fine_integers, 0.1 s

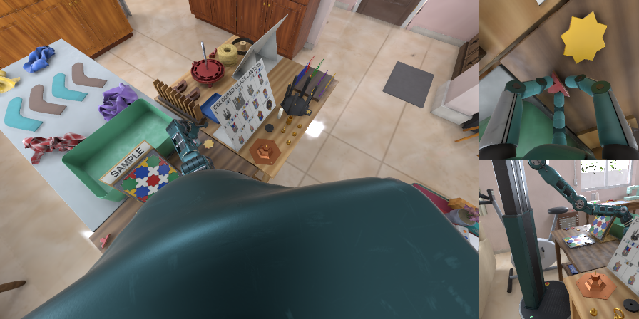R 613 26 20, 0 0 -100, -84 54 0, 25, tips 0 -21 152, 18 10 152, -18 10 152. Base. Camera 85 -24 820, 37 -16 -91, -40 -92 0
61335,2644,2036,15005,-27577,-42,2480,0,-2057,15202,1785,1031,15168,-1812,1046,15205,0,0,0

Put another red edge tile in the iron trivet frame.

61349,2645,1558,15017,-27596,-21,2017,0,-1735,15071,1461,846,15032,-1387,810,15021,3,-6,-1
